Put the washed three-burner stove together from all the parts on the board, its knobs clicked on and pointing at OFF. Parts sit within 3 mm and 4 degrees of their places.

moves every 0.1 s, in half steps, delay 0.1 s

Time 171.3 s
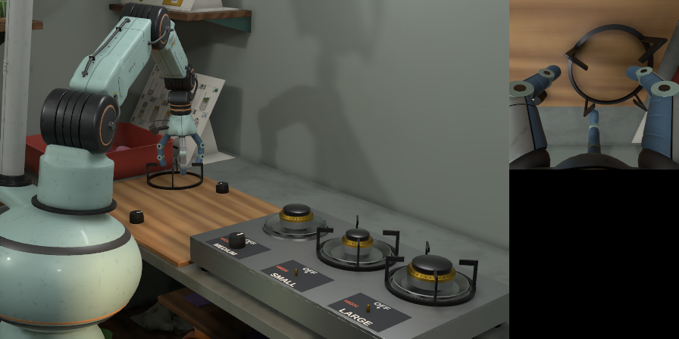C517 R452652770500600500487500599101t500439647i551530647m453527646e439548696

Rt500504500i496497500m505497500
Rt500504500i496497500m504497500
Rt500504500i496497500m504497500
Rt500504500i496498500m499500500
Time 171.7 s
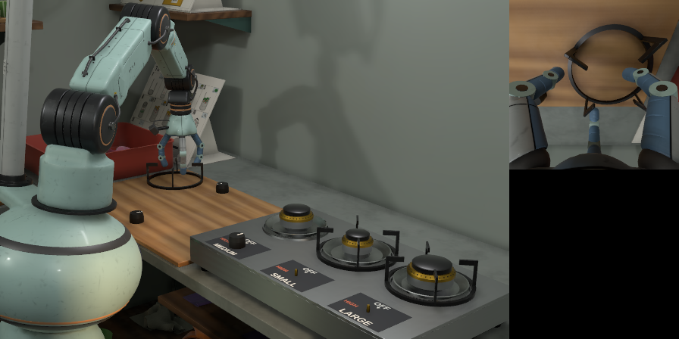C517 R452652770500600500487500599090t500444647i547527647m458524646e439548696

Rt500504500i496498500
Rt500504500i496498500
Rt500505500i496498500m499500500
Rt500505500i496498500
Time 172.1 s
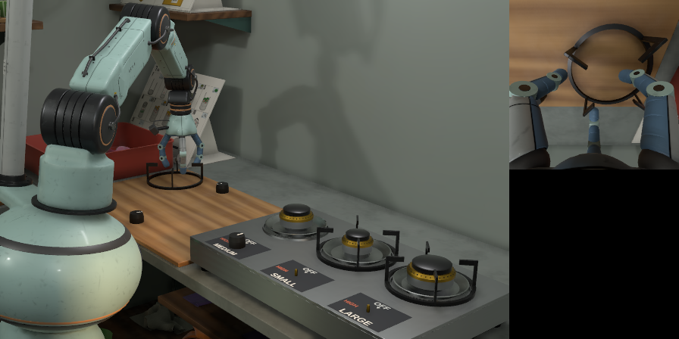C517 R452652770500600500487500599083t500449647i542524647m458524646e439548696

Rt500505500i496497500
Rt500505500i496497500
Rt500505500i496497500
Rt500505500i495498500
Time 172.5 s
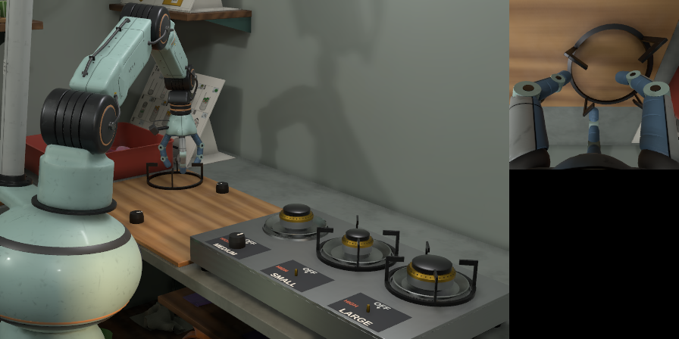C517 R452652770500600500487500599076t500455647i538521647m458524646e439548695

Rt500505500i495498500
Rt500505500i495498500
Rt500505500i495497500
Rt500505500i495497500
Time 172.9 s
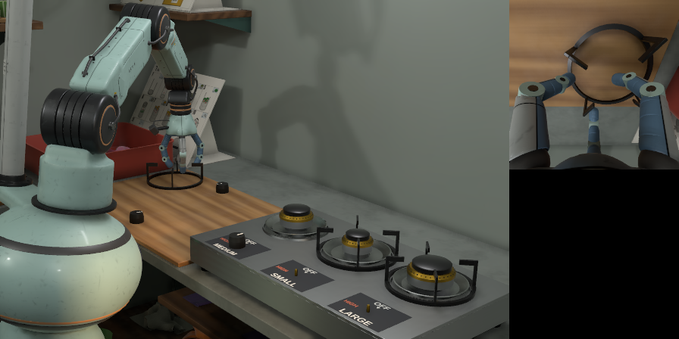C517 R452652770500600500487500599068t500461647i532519647m458524646e439548695

Rt500505500i495497500
Rt500505500i495497500
Rt500505500i495497500
Rt500505500i495497500
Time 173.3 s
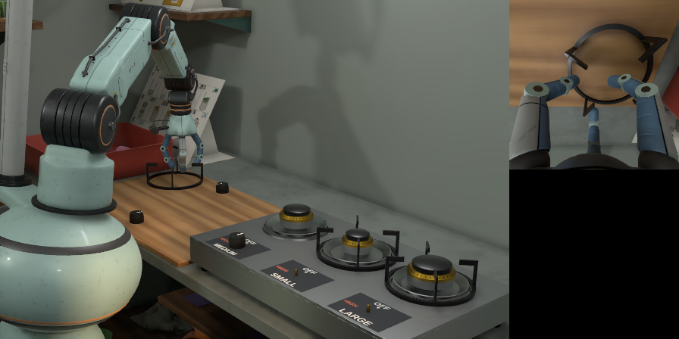C517 R452652770500600500487500599059t500467647i526516647m458524646e439548696

Rt500505500i495497500
Rt500505500i495497500
Rt500505500i495497500
Rt500505500i495497500
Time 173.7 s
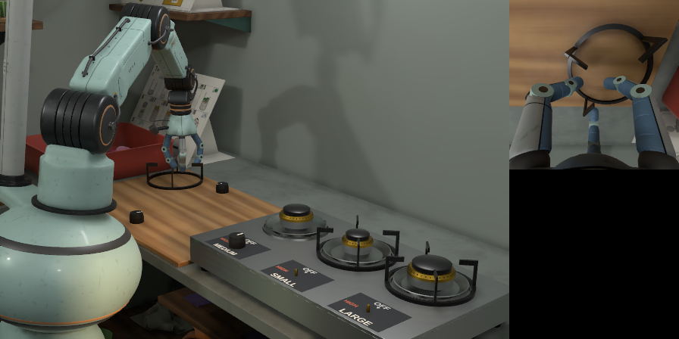C517 R452652770500600500487500599050t500474647i521512647m458524646e439548696

Rt500505500i495497500
Rt500505500i495497500
Rt500505500i495497500
Rt500505500i495497500
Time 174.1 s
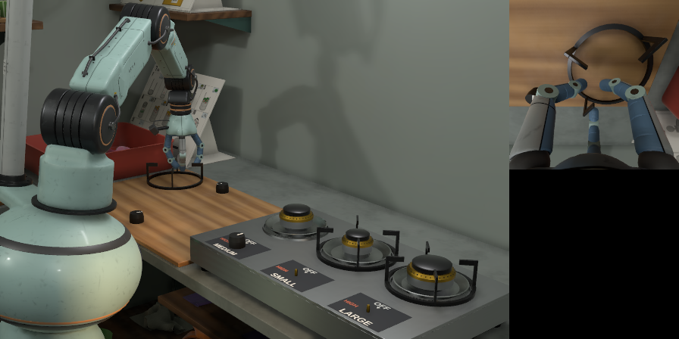C517 R452652770500600500487500599042t500480647i515509647m458524646e439548696

Rt500505500i495497499
Rt500505500i495497499
Rt500505500i495497500
Rt500505500i496497500
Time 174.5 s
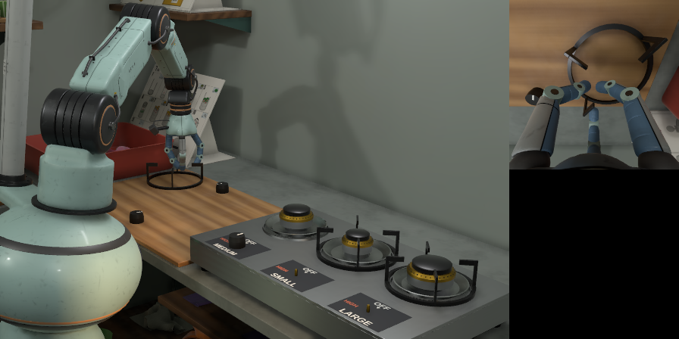C517 R452652770500600500487500599033t500486647i509505647m458524646e439548696

Rt500505500i496497500
Rt500505500
Ri498499499m501500500
Rt500504498i494496497m506497500
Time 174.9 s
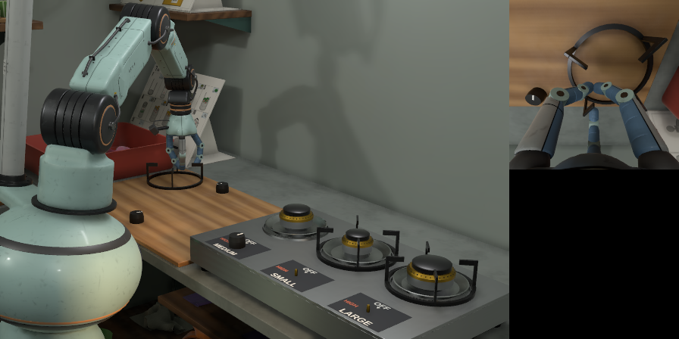C517 R452652770500600500487500599027t500491647i505504647m458524646e439548696

Rt500504499i498498499m505498500
Rm504498500
Rt500504498i496496497m502498500
Rt500504497i495495496m502498499
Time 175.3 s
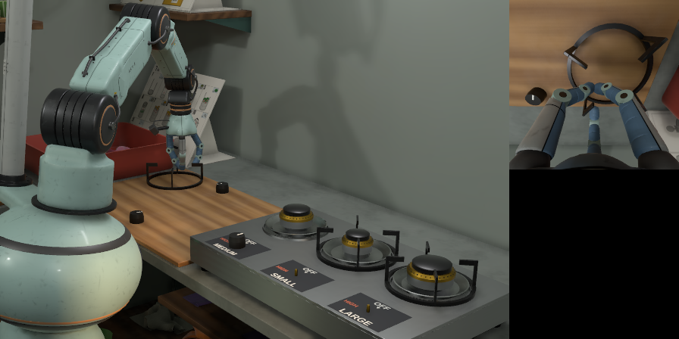C517 R452652770500600500487500599023t500493648i505505648m462523647e439548696

Rt500505497i494494496m503498499
hold
Ri495495497
Rt500504498
Ri495495497
hold
Ri495496497m501499500
hold
Rt500503498
Ri496496497
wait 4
Rt500502498
hold
hold
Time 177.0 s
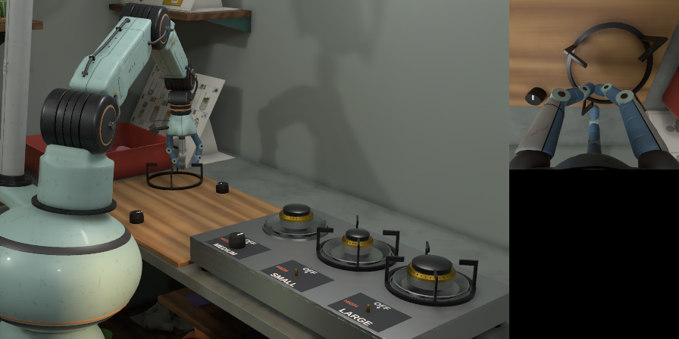C517 R452652770500600500487500599020t500493646i503505647m464521646e439548696

Ri497497498
hold
hold
hold
hold
hold
hold
Rt500502499
Ri497498498
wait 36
Rt500501499i497498498
hold
hold
Rt500502499
hold
hold
hold
hold
hold
hold
hold
hold
hold
hold
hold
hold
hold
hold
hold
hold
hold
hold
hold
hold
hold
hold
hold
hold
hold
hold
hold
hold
Rt500503499
hold
Ri497497498
Rt500502499i497497498
hold
hold
hold
hold
hold
hold
hold
hold
hold
hold
Ri497498498
hold
hold
hold
hold
hold
hold
hold
hold
hold
hold
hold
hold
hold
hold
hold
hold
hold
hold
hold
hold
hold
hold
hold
Rt500501499
hold
hold
Rt500502499
hold
hold
hold
hold
hold
hold
hold
hold
hold
hold
hold
hold
hold
hold
hold
Ri497497498
hold
hold
hold
hold
hold
hold
hold
hold
hold
hold
hold
hold
hold
hold
hold
hold
hold
R500498500t500492504i507503503m495502501
R500494500t500454509i541522508m476514501
R500486500t500422499i573541497m457524494
R500480500t500427489i572541486m458524489
